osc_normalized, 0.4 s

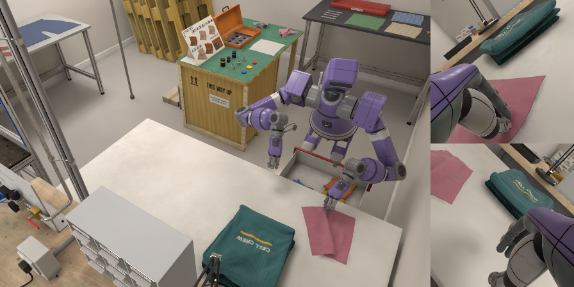R 478 -107 913, 5 2 -100, 94 34 5, 31, tips 15 24 124, 21 70 125, 4 70 125, -12 71 122. L 519 188 828, 27 -5 -96, -95 17 -28, 0, tips 14 -40 124, 20 -52 126, 3 -54 125, -13 -53 122. Base. Camera 1580 289 2067, -62 -42 -67, -55 83 -2

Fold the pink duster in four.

[0.000, 0.000, 0.000, 0.000, 0.000, 0.000, 0.36, 0.000, 0.000, 0.000, 0.000, 0.000, 0.000, 0.000, 0.000, 0.000, 0.000, 0.000, 0.000, -0.036, 0.084, 0.168, 0.002, 0.054, 0.252, 0.71, 0.001, 0.024, 0.002, -0.001, -0.026, 0.000, 0.000, -0.024, -0.001, 0.000, -0.039, -0.001, 0.000, 0.000, 0.000]
